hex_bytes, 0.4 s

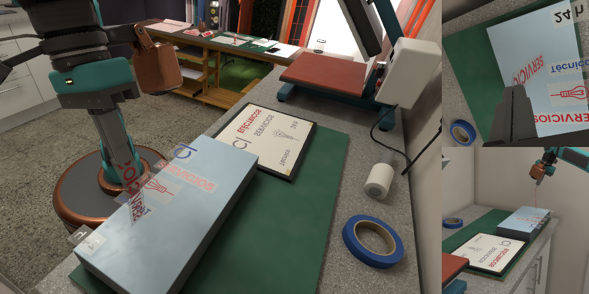R -129 224 253, 24 94 -25, -80 33 51, 0. Camera 474, 3 63 78, 100 -5 0

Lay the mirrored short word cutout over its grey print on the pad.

24E7FF75D705968CA4FFF
